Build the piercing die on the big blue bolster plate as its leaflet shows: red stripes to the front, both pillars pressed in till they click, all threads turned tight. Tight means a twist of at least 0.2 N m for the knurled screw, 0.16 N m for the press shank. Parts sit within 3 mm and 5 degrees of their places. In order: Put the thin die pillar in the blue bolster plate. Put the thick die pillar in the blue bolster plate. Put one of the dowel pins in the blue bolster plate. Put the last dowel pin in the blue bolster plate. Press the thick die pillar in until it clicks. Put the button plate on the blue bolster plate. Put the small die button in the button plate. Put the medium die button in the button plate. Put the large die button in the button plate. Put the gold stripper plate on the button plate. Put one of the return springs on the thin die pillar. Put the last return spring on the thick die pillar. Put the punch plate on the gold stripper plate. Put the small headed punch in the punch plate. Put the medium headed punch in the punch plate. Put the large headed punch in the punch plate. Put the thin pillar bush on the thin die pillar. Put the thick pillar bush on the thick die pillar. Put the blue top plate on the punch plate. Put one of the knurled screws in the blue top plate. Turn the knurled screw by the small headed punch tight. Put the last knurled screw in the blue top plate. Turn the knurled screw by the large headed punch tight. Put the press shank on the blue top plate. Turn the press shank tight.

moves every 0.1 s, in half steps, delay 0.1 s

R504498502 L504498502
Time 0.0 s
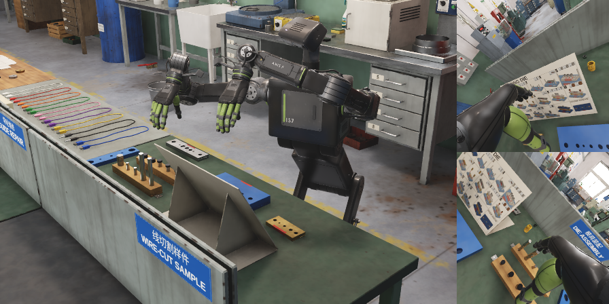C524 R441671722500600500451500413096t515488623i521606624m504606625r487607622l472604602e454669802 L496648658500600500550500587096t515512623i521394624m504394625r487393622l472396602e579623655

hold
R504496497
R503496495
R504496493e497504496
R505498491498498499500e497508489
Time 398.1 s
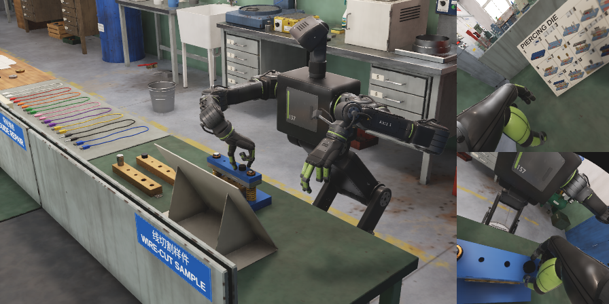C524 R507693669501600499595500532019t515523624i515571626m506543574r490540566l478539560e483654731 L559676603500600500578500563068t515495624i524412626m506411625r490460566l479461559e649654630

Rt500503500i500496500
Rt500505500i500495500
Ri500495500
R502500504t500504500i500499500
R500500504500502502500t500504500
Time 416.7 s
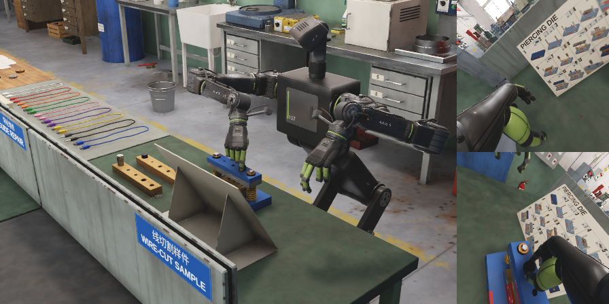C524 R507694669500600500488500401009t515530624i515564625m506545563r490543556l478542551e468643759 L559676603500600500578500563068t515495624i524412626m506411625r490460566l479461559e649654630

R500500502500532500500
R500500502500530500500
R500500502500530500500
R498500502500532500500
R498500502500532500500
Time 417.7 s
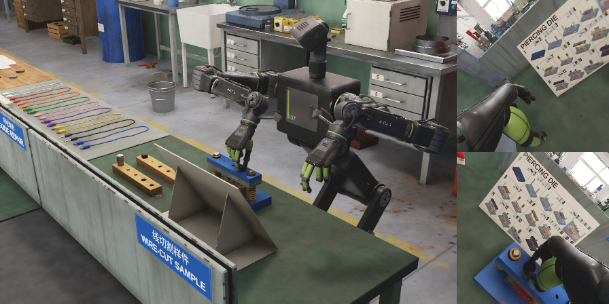C524 R508694669500600500434500425009t513530624i515563625m506545562r490543556l478542551e474638748 L559676603500600500578500563068t515495624i524412626m506411625r490460566l479461559e649654630

R498500504502532500500
R498498504500532500500
R498498504500530500500t511537483i507464482
R498500504500524500500
R498500504500516502500
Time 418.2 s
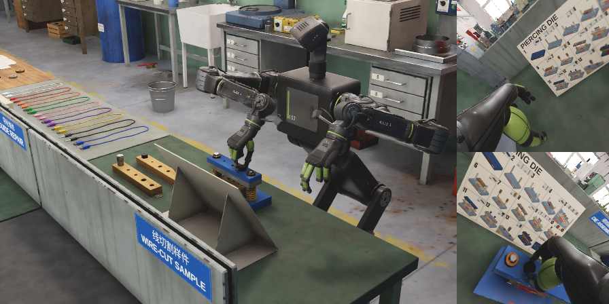C524 R508694669500600500414500448009t512529624i516563625m506545562r490543556l478542551e478637741 L559676603500600500578500563068t515495624i524412626m506411625r490460566l479461559e649654630

R498498504500512500500
R498498504502512500500
R498500504500512500500e511492489
R498500504500512500500
R500498504500518500500
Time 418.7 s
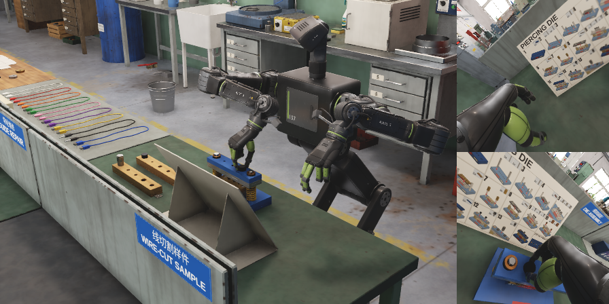C524 R507694669500600500409500458009t512529624i516562625m506545562r490543556l478542551e480636739 L559676603500600500578500563068t515495624i524412626m506411625r490460566l479461559e649654630

R500498504500526500500t512537482i507465482
R498498504500530500500e522490478
R500498504500532500500e528478477
R500498504500532500500
R500498504500532500500
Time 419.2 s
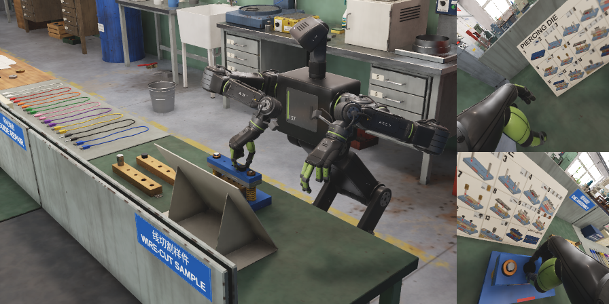C524 R507694669500600500402500482009t511529624i516562625m506545562r490543556l478542551e485634734 L559676603500600500578500563068t515495624i524412626m506411625r490460566l479461559e649654630

R500498504502524500500
R499498506502516500500t516538482
R499498506500514500500
R499498506500512500500
R500498504500498500500
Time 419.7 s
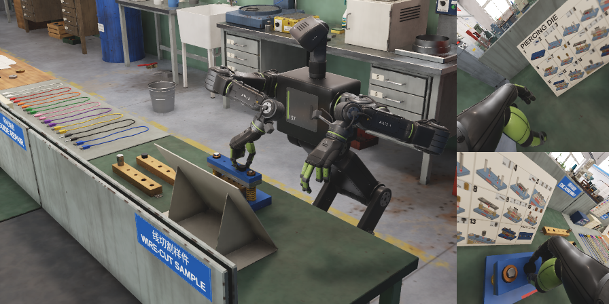C524 R507694669500600500400500499009t509529623i516562625m506545562r490543556l478542551e487635731 L559676602500600500578500563068t515495624i524412626m506411625r490460566l479461559e649654630

Rt518539481i506467483
hold
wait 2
Rt515530489i504474489
Rt506511497i501491497
Rt500499500i500501500
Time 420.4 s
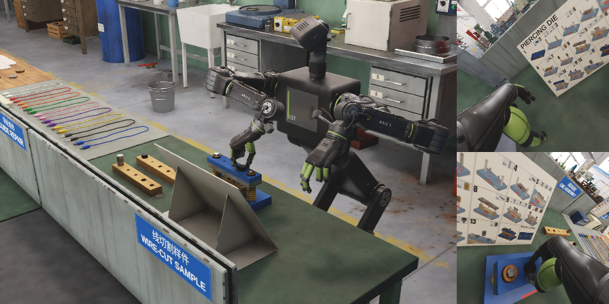C524 R507694669500600500400500497010t509528624i515562625m506545562r490543556l478542551e487635731 L559676603500600500578500563068t515495624i524412626m506411625r490460566l479461559e649654630

Rt501497500i501503500
Rt501496500i500505500
Rt504493500i500509500m500499505r500498503l500499504
Rt505495500i499507500m500498507r500499503l500499503
R502498502t504498501i499503500m500498507r500498507l501498506
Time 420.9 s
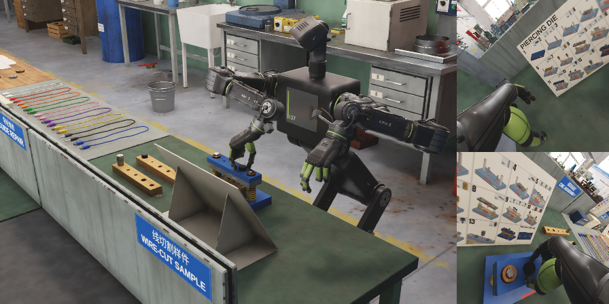C524 R507694669500600500400500498022t513521624i516571625m506544567r490542558l478541554e487635731 L559676603500600500578500563068t515495624i524412626m506411625r490460566l479461559e649654630

Rt502501501i499500500m500500506r500500504l500500503
Rm500501505r500500504l500500503
Rm500500502r500500502l500500502
Rt501501500m500500502r500500502
hold
R500494502t501497500i500504500r500499501l501500501
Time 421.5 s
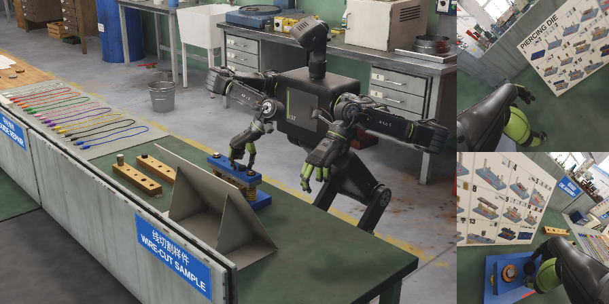C524 R507694669500600500400500498020t515522625i515571625m506543574r490541564l478540558e487635731 L559676603500600500578500563068t515495624i524412626m506411625r490460566l479461559e649654630

R500474504500498500500r500499501
R495452510500496500500
R475440526498490500500r500500501e484454541
R453442546500482500500e466454567
R436462560500476500500e448476585
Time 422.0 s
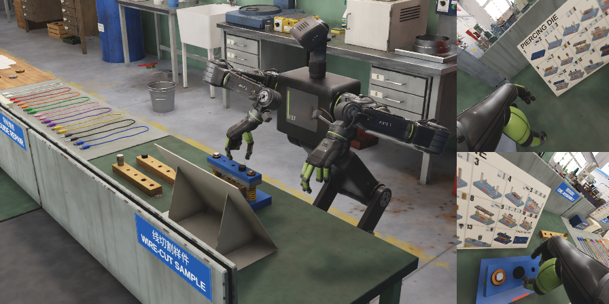C524 R503684672500600499400500492025t515519625i515575625m506543574r490540566l479540559e486629736 L559676602500600500578500563068t515495624i524412626m506411625r490460566l479461559e649654630

R425488567500474498500e438500599
R421504571500474500500l500499500e442512605
R423514571500474500500e450520608
R425520569500474500500
R425522569500474500500
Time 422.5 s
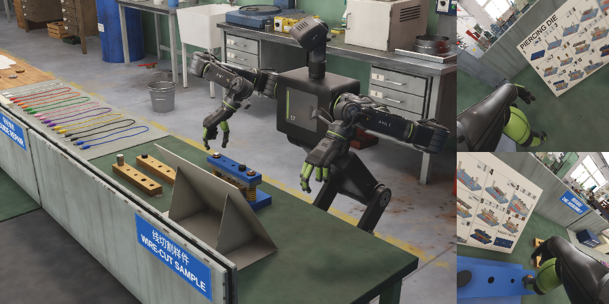C524 R481684692500600500406500466025t515519625i515575625m506543574r490540566l479539559e468630770 L559676603500600500578500563068t515495624i524412626m506411625r490460566l479461559e649654630

R425522569500476500500
R425522569500476500500
R423522569500474500500e499532612
R423522569500474500500
R425520569500474500500
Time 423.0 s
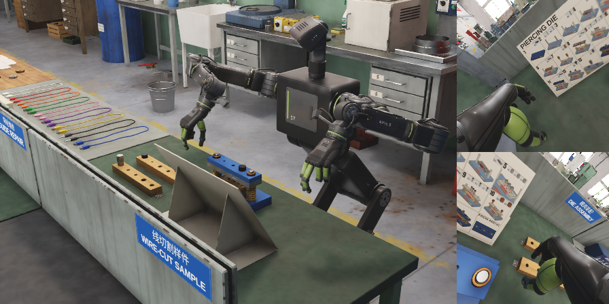C524 R459690711500600500417500444025t515519625i515575625m506543574r490540566l478539559e466640802 L559676603500600500578500563068t515495624i524412626m506411625r490460566l479461559e649654630

R425522567500474500500
R423522567500474500500
R423522569500474500500
R425520569498474502500
R425520567498474502500e524514546
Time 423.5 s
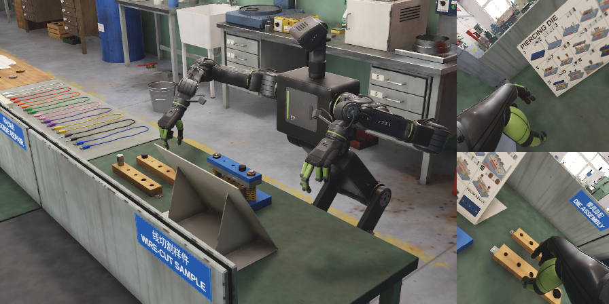C524 R440696727501600500432501427025t515519625i515575625m506543574r490540566l478539559e471649819 L559676603500600500578500563068t515495624i524412626m506411625r490460566l479461559e649654630

R425522567500474502500
R425522567500474502500
R425526567500474500500
R428528565500474500500
R436528556500476502500
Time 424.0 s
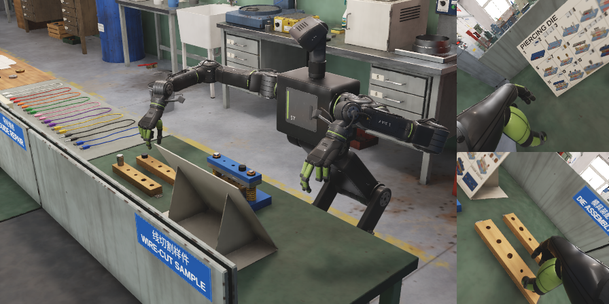C524 R419703746501600500451500413025t515519625i515575625m506543574r490540566l478539559e475653828 L559676603500600500578500563068t515495624i524412626m506411625r490460566l479461559e649654630

R450528545500480502500
R467526531500488502500
R484522517500492502500
R495510506
R500500502
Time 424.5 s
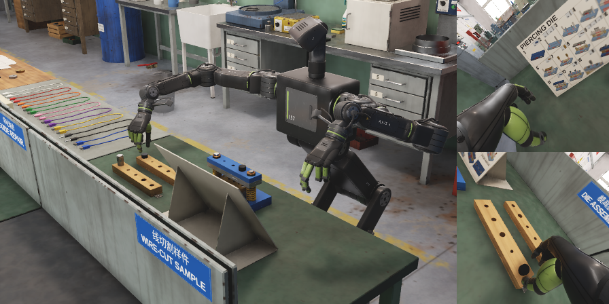C524 R409711755500600499463499407025t515519625i515575625m506543574r490540566l478539559e474656826 L559676603500600500578500563068t515495624i524412626m506411625r490460566l479461559e649654630

hold
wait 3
R504498498
hold
R502496500
hold
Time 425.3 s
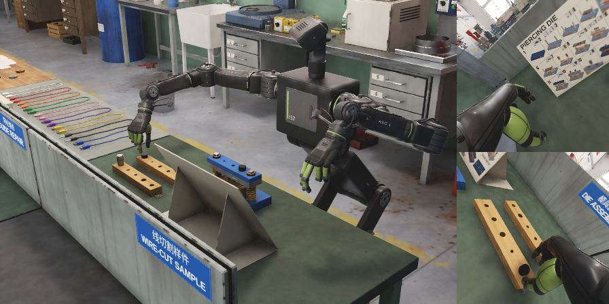C524 R409711754500600499463499407025t515519625i515575625m506543574r490540566l478539559e474656826 L559676603500600500578500563068t515495624i524412626m506411625r490460566l479461559e649654630

hold
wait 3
R502508502
R502518502502500500500
R500526502
R500526502
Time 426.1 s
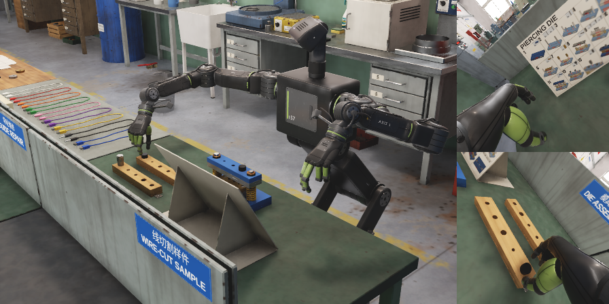C524 R409715755500600500463500407025t515519625i515575625m506543574r490540566l478539559e473657825 L559676603500600500578500563068t515495624i524412626m506411625r490460566l479461559e649654630

R502520502
R502510500
R502502500
hold
R502498502
hold
Rt500506500i500495500
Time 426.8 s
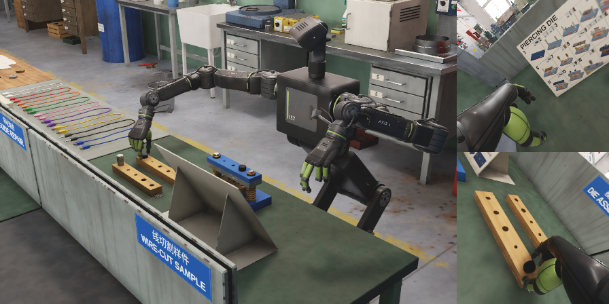C524 R409718755500600500463500407025t515519625i515575625m506543574r490540566l478539559e473658825 L559676603500600500578500563068t515495624i524412626m506411625r490460566l479461559e649654630

hold
Rt500506500i500495500
Rt500505500i500495500
Rt500505500i500495500
Rt500505500i500495500
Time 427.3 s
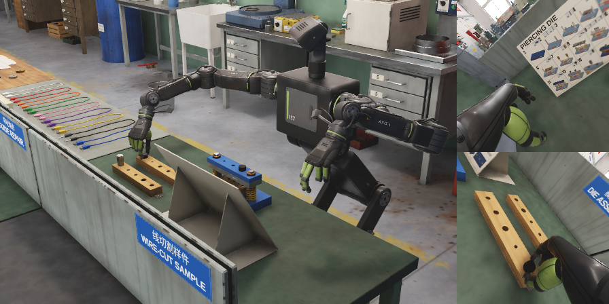C524 R409718755500600500463500407014t516527625i515569626m506543574r490540566l478539559e473658825 L559676603500600500578500563068t515495624i524412626m506411625r490460566l479461559e649654630

Rt499505500i500494500
Rt500502499i500497499
Rt500506498i501493498m500500499r500500499
Rt501510497i502490497m500500497r500500497l501500497
Rt501512497i501489497
Rt501512497i501489497m500500497r500500497
Rm500500497r500500497l501501497
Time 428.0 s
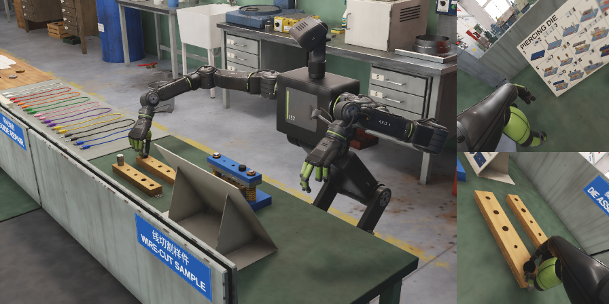C524 R409718755500600500463500407010t515529624i516565625m507544572r490540564l479539557e473658825 L559676603500600500578500563068t515495624i524412626m506411625r490460566l479461559e649654630

Rm500500497
Rm500500497r500500497l500501498
R502494500m500500497r500500497l500500498
R502482500
R502468500m500500497r500501497l500501498e500488500
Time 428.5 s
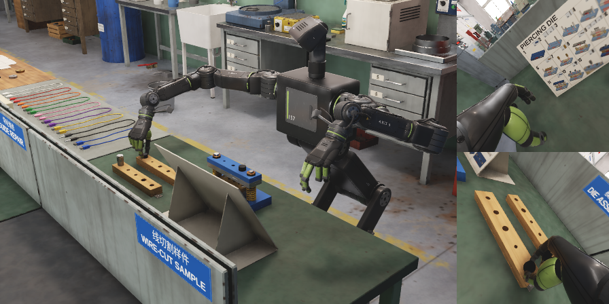C524 R409718755500600500463500407010t515530624i515565625m507544567r490540559l479540553e473658825 L559676603500600500578500563068t515495624i524412626m506411625r490460566l479461559e649654630

R502454500e502482500
R504444498
R519448490500496500500m500501498r500501499l500501499
R536452475500492500500
R556454457500486498500
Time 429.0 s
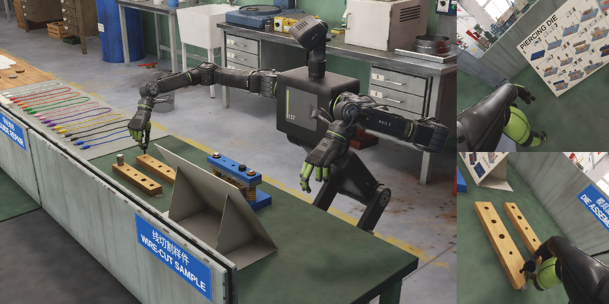C524 R411705753500600500465500406010t515530624i515565625m507544564r490542557l478541551e474654826 L559676603500600500578500563068t515495624i524412626m506411625r490460566l479461559e649654630

R572456442500482500500r499502499
R580460435500482500500
R582464435500482500500e497484492
R584468438500480500500e493482485
R582468437500480498500e490486479
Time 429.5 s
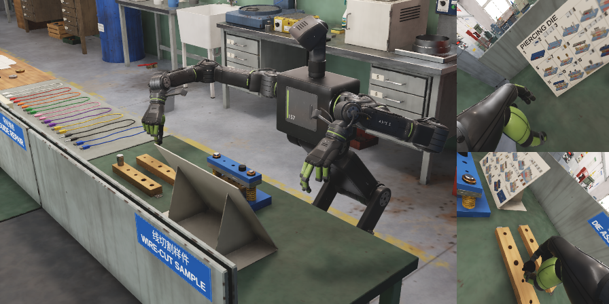C524 R429696738500600500479500402010t515530624i515565625m507545563r490543556l478542551e473651825 L559676603500600500578500563068t515495624i524412626m506411625r490460566l479461559e649654630

R582468435500480498500e487482471
R582466435500480500500
R582468435500480500500
R582468435498480500500
R582468437498480498500
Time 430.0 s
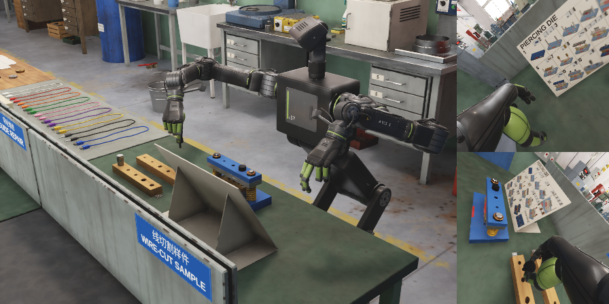C524 R451687720500600501498501400010t515530624i515565625m507545563r490543556l478542551e470647816 L559676603500600500578500563068t515495624i524412626m506411625r490460566l479461559e649654630

R582468437500482498500
R582470435500482500500e488468439
R582472435498480500500
R584478436500480500500
R582486437500482500500
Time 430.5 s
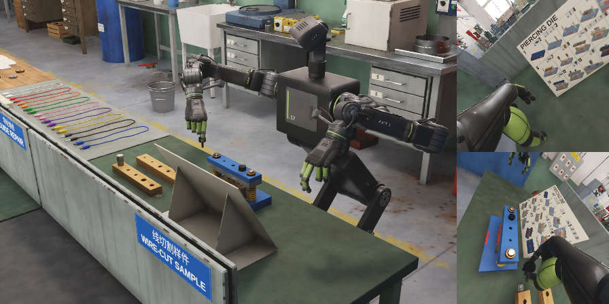C524 R474679701500600500517500401010t515530624i515565625m507545563r490543556l478542551e466640800 L559676603500600500578500563068t515495624i524412626m506411625r490460566l479461559e649654630

R569500446498484500500e498486436
R554514459498486500500e499494450
R532520479e499504470
R513522493498496498500e497512490
R502514502
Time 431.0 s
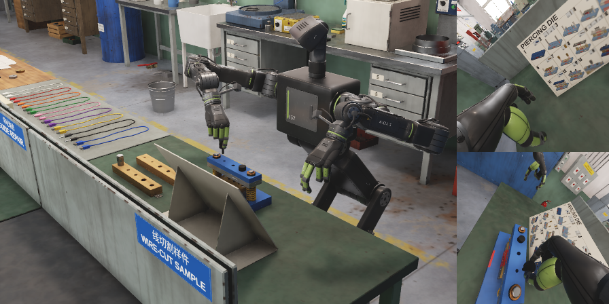C524 R491682688500600500530500405010t515530624i515565625m507545563r490543556l478542551e465638784 L559677602500600500578500563068t515495624i524412626m506411625r490460566l479461559e649654630

hold
hold
hold
hold
hold
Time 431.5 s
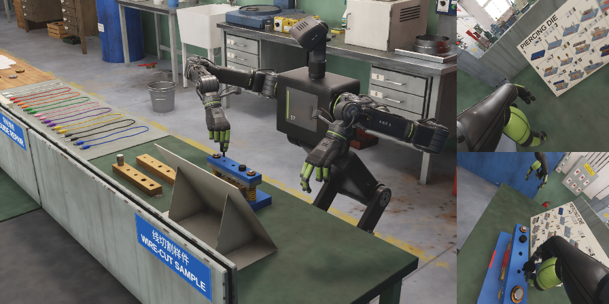C524 R491683688501600500531500405010t515530624i515565625m507545563r490543556l478542551e465638784 L559676603500600500578500563068t515495624i524412626m506411625r490460566l479461559e649654630

hold
R498498504
hold
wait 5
R502498504
R501502506
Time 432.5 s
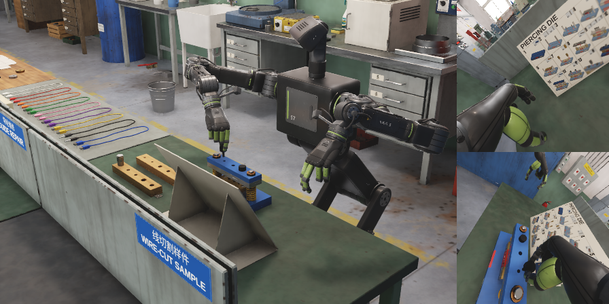C524 R491683688501600500531500405010t515530624i515565625m507545563r490543556l478542551e465638785 L559676603500600500578500563068t515495624i524412626m506411625r490460566l479461559e649654630

R501506506
R501508506
R501506506
R503506506
R503506506
